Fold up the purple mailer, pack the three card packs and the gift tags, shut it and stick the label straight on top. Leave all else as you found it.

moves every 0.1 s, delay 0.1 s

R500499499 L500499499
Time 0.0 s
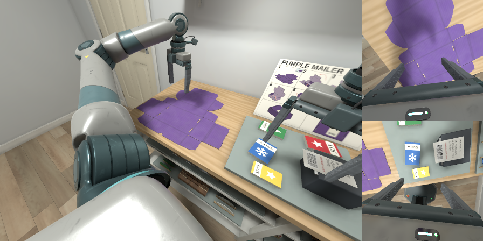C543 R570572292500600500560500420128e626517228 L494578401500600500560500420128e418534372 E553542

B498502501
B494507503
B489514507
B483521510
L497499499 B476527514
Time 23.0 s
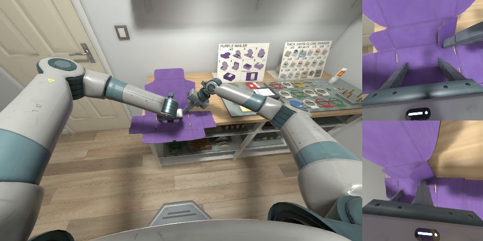C549 R500642391443581513581558490000e604589329 L481646376495586551599500510104e410549332 E494549

R502500486
R505500471
R507500459498499497500
R506500458496497493500 L497513501
R504498468494493487500 L497506501
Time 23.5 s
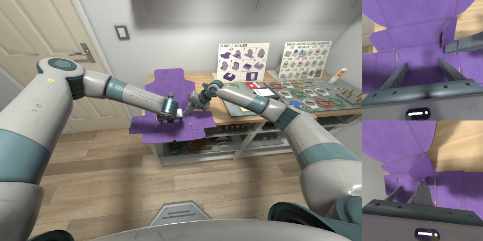C549 R502642383444582513581557490000e609589326 L481646376495586551599500510104e409549332 E494549

R502498482491491482520 L496497499499500500467
R499498494489489479500 L493491493
R496498500488488477521 L490486483499500500460
R487498502487486473500 L494483462500500499460e489488496
R478499502486484470536e402468539 L501485441501500499460e498492499
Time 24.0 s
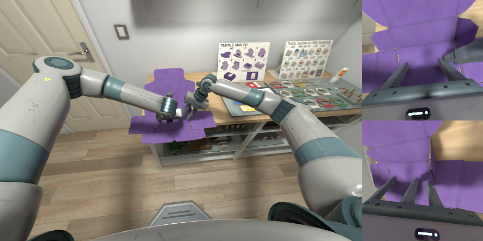C550 R502642376462592498592538494030e600583331 L480644374494587550599500511099e408547330 E494549

R469504504486484470500 L508490426507501499460e508502503
R466510505488486474528 L511494419513501498460e521517507
R473514503492491482500 L512498419518501498471
R482515500 L512503424519501497500e545546510
R492517499 L510522438514501497500e543556506
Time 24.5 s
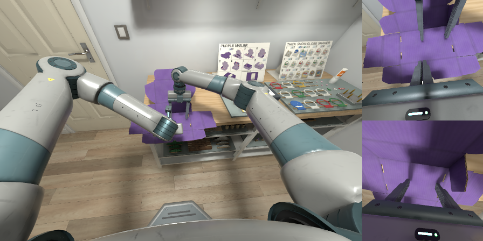C549 R493645378499597476600503509088e562574344 L482641348497581559600497509000e412550331 E494549

R498519499 L508542458e533558501
R499516499 L501550493e509543497
L495543523e491520496
L493512530e483493498
R499516499 L494480520e485474500
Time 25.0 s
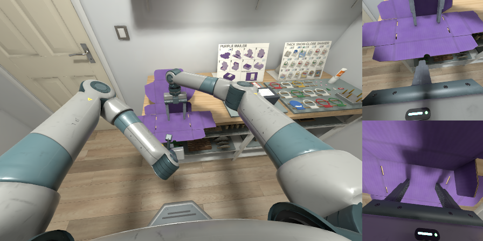C549 R490647380503597476599500510088e556575345 L483655337499573569599494508000e421568334 E494549

L496456510e487461501
L497449510e487454501
L497453519
L496461527
L495472534
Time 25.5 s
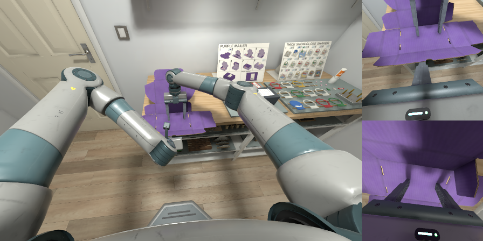C549 R490647380503597476599500510088e555574345 L482640343499573568599494508000e415552334 E494549

L495482538e481475495
L495494540e485484496
L495503539
L495512534
L496517528
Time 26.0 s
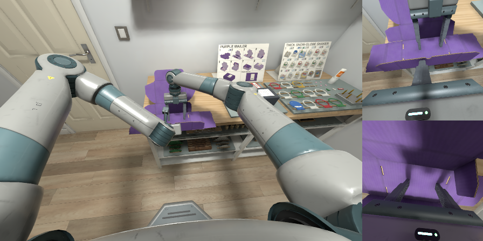C549 R490648380503597476599500510088e555575345 L480637357499573568599494508000e409547332 E494549

L497517521
L496514514499500499500
L486506503494502495500
L473497493488504490500e443482478
L456492481481506484500e415467461
